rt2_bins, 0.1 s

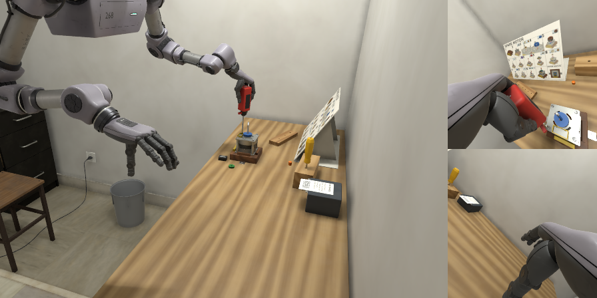R 323 -291 287, 35 -8 -93, 93 13 34, 96, tips 15 -12 123, 26 105 124, 5 106 125, -16 106 122, -40 102 103. L 350 479 258, 2 -2 -100, -68 -73 1, 34, tips 21 -18 124, 22 -68 125, 5 -65 124, -12 -43 56, -28 -40 51. Base. Camera 698 -911 658, -27 87 -41, 95 31 3

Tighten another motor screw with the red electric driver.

0 128 128 128 128 128 128 0 128 128 128 128 128 128 128 128 128 128 128 128 128 128 128 129 128 130 128 129 136 204 128 128 128 128 128 128 128 128 128 128 128 128 128 128 128 128 128 128
